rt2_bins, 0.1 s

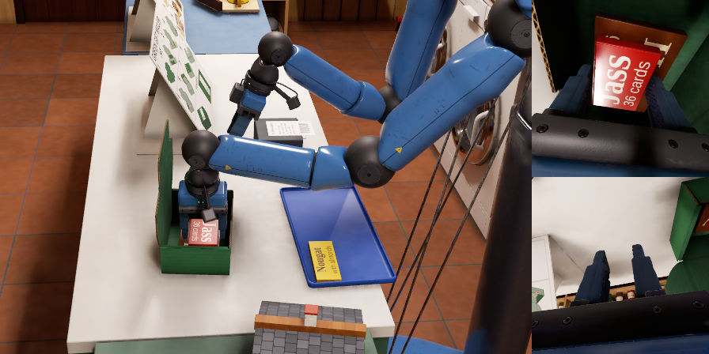R 511 -195 145, 37 -4 -93, 10 99 -1, 30. L 591 19 34, -3 -21 -98, 99 -10 -1, 66. Base. Camera 661 1436 1017, -12 -85 -51, -99 12 3

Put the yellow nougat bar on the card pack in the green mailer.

0 128 128 128 128 128 128 174 128 128 140 128 128 128 75 128 128 128
